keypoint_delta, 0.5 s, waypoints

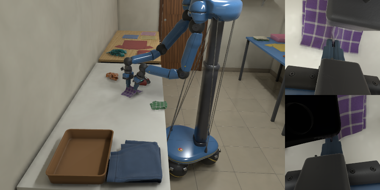R -110 892 1930, 0 100 0, -64 0 -77, 3. L -45 889 1876, -30 92 24, 63 0 77, 4. Base. Camera 950, 1 45 89, 100 -2 0

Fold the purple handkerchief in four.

R503475502495500496499500504 L499475497504499506496499501 B500500500
